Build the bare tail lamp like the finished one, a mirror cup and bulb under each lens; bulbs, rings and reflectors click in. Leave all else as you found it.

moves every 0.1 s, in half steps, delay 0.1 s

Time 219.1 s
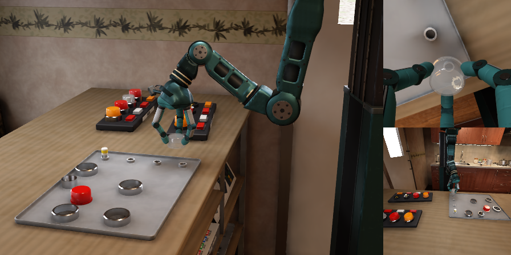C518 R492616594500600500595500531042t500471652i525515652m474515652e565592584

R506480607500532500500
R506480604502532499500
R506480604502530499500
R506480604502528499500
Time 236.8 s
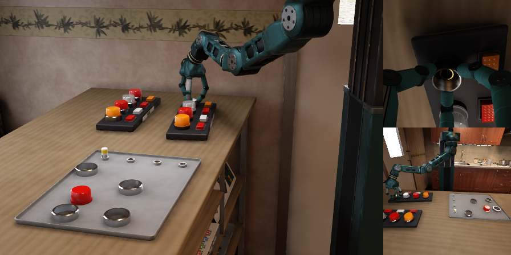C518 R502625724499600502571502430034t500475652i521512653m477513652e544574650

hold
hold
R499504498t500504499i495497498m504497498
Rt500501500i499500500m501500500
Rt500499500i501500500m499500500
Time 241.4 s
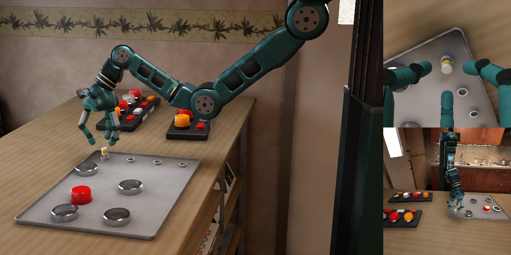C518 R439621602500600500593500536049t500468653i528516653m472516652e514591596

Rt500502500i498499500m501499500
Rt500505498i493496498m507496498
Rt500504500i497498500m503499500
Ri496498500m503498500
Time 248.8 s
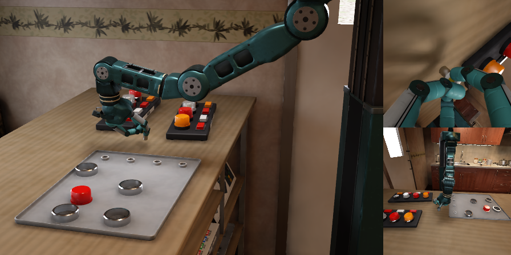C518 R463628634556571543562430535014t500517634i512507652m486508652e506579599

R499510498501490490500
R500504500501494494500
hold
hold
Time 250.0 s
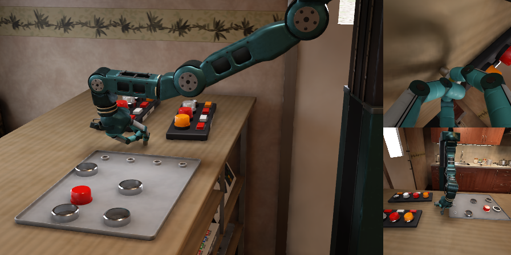C518 R463632633557566549553425539014t500517634i512507652m486508652e503576598

hold
hold
Ri469482473m532482473
Ri502501496m499501496
Ri511507498m489506498
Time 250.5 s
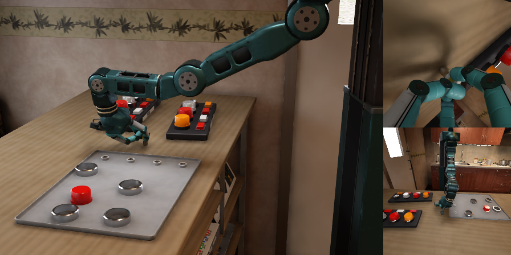C518 R463632633557566549553425539014t500517634i512507652m486508652e503576598

R500502500m489506498
Ri513508499m486508499
Ri506504502m495503502
Ri501501503m500500503
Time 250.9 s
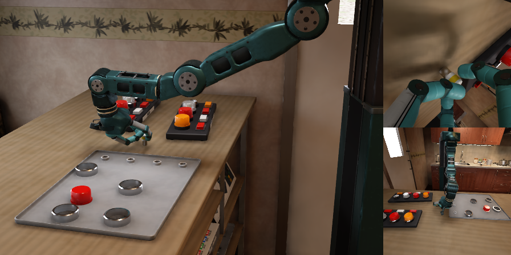C518 R463632633557566549553425539032t500517634i523513649m475515649e503576598

Ri498499503m504498503
hold
hold
hold
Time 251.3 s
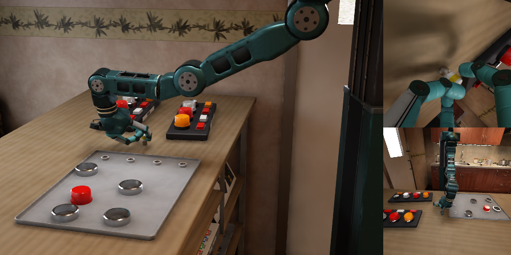C518 R463632633557566549553425539030t500517634i523513652m477513652e503576598

hold
R499488498
R499476498
R496464498
R496458498
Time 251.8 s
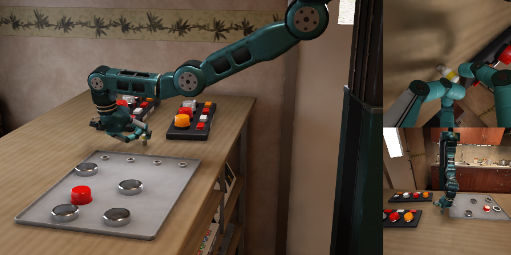C518 R462630633557566549554425539029t500517634i523513652m478513652e503576598

R495460496
R496468498
R497480499
hold
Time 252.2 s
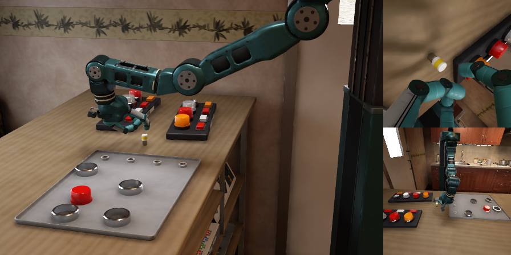C518 R461622632557566549554425539029t500517634i523513652m478513652e502574598

hold
hold
Rt500491506
Rt500476513
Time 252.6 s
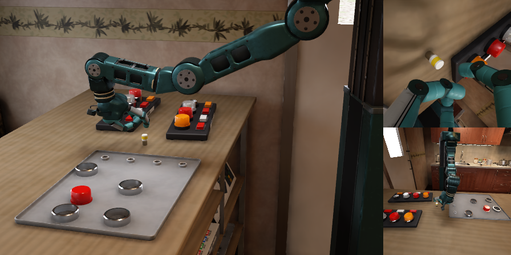C518 R461621632557566549553425539029t500516634i523513652m478513652e502574598

Rt500482506
Rt500483504
Rt500484502
Rt500487502
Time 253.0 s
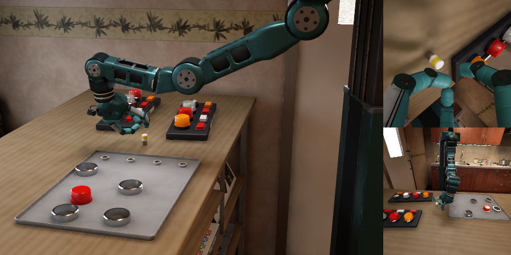C518 R461621632557566549553425539022t500494643i523513652m478513652e502574598

Rt500490503
Rt500488507
hold
hold
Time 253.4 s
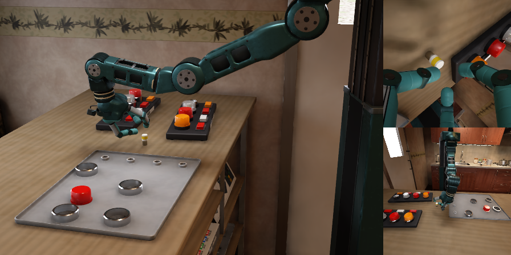C518 R461621632557566549553425539032t500478650i523513652m478513652e502574598

hold
hold
R502498499496504505500t500504500i497498500m504498500
R503498501492508510500
R505498504488510515500t500503499i496498499m504498499
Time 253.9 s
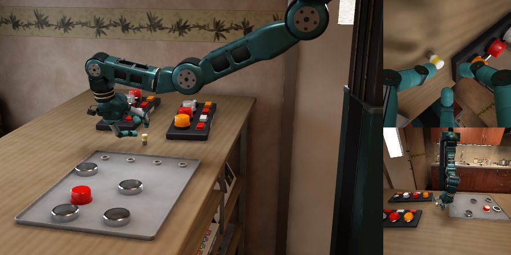C518 R461621632557567547555426539034t500475652i522513652m478513652e503574598

R504496507486514519500t500516493i480489490m520489490
R507496507484516523500t500503499i496498499m504498499
R507496507482518524500t500511496i486492493m514492493
R509500506483518525500t500491504i509505505m490506505
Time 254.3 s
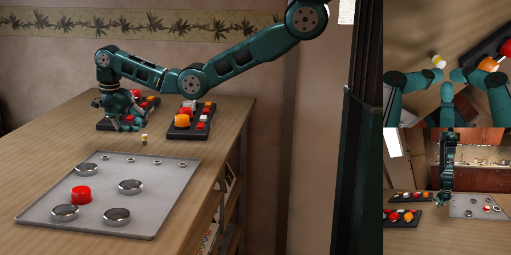C518 R462621633551579535568438540006t500487648i509505647m491505647e507579602

R509500506484518527500
R509500506484518527500
R507500507486520529500i505503502
R507500507486520529500
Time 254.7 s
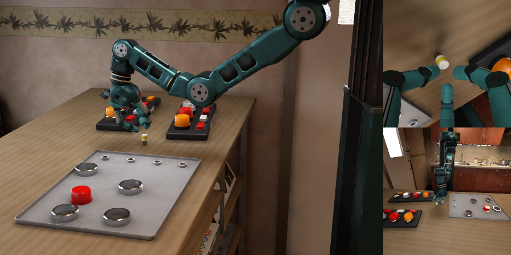C518 R463621634537591519583458536024t500479652i517510652m483510652e513586607

R509500506488518529500
R508500504488518529500
R509500503490518528500
R509500503492518527500
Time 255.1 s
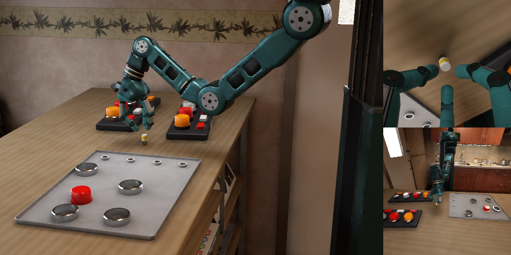C518 R464621635518598506594481527027t500478652i518511652m481511652e522594610

R508502504494514523500
R505502504496510515500
R501502502497506509500
R500502500
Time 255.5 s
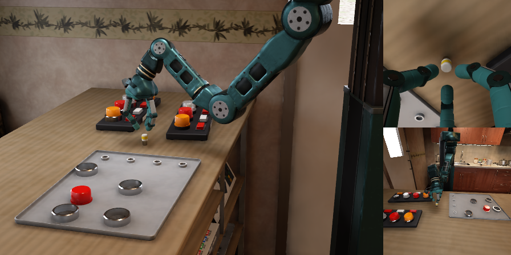C518 R466621635502600500598498517027t500478652i518511652m481511652e529599610

hold
hold
R500510500
R500520500
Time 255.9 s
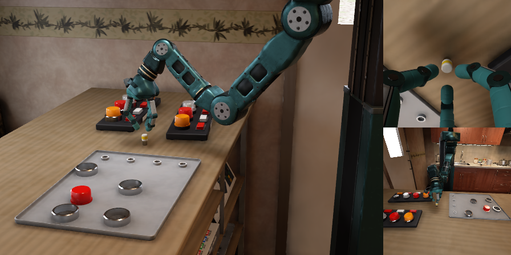C518 R466622635500600500599500516027t500478652i518511652m481511652e530600610

R500528500
R500528500
R500522500
R500516500
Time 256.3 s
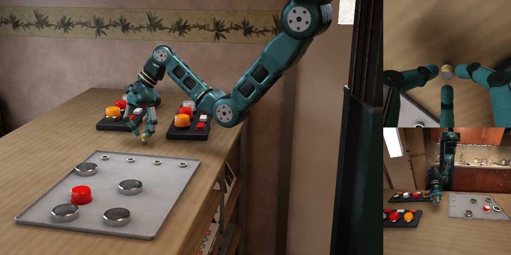C518 R466627635500600499599500516027t500478652i518511652m481511652e532602609

R500510500501500502500
hold
R500502500
hold
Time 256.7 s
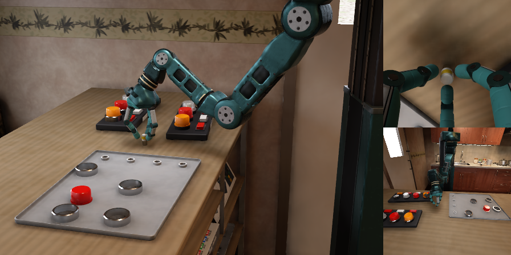C518 R465629635500600500599500516027t500478652i518511652m481511652e533602608

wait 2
Rt500505500i496498500m504498500
hold
Rt500505500i496498500m504498500
Rt500505500i496498500m504498500
Rt500505500i496498500m504498500
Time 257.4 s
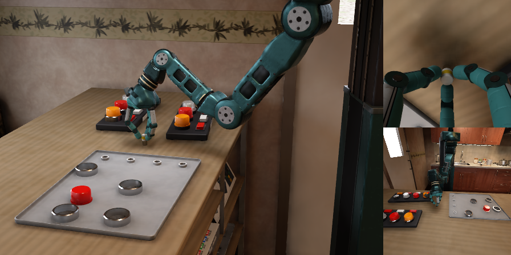C518 R465629635500600500599500516019t500483652i515509652m485509652e533602608

Rt500505500i496498500m504498500
Rt500508496i490494494m510494494
Rt500523486i471484478m529483478
Rt500535472i459476457m541476457
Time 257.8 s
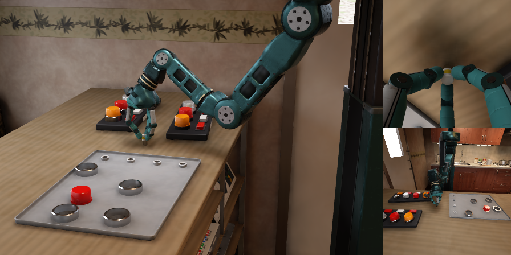C518 R465629635500600500599500516014t500486653i513508653m486508653e533602608

Rt500537469i457475452m543475452
hold
Rt500536471m542476454
hold
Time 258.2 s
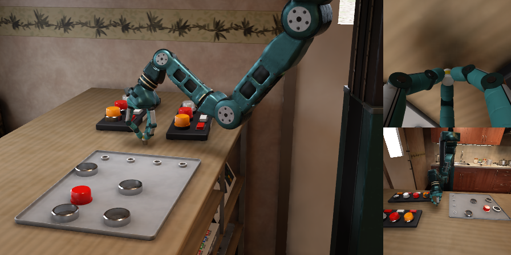C518 R465629635500600500599500516010t500488651i512507651m488507651e533602608

hold
R500488500
R501474502
R505462511500504500500
R510456527500510500500
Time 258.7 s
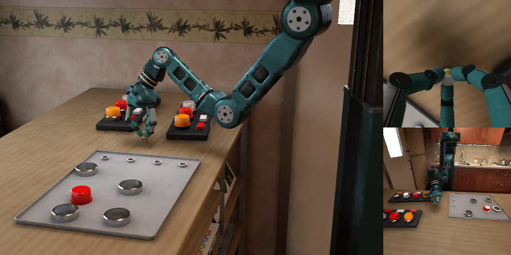C518 R466627635500600500599500516010t500488651i512507651m488507651e532602609

R520452549500518500500
R528454568499524498500
R534458583499528498500
R538462593500532500500
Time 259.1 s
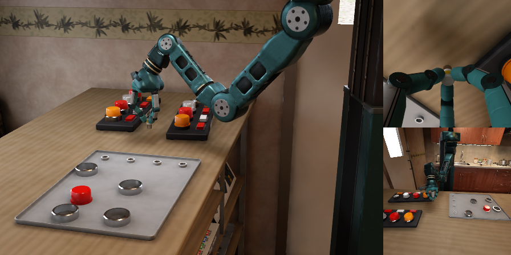C518 R469617645500600500600500505010t500488651i512507651m488507651e531598615

R540466596500532500500
R540466596500532500500
R540464596502532499500
R540466596502530499500
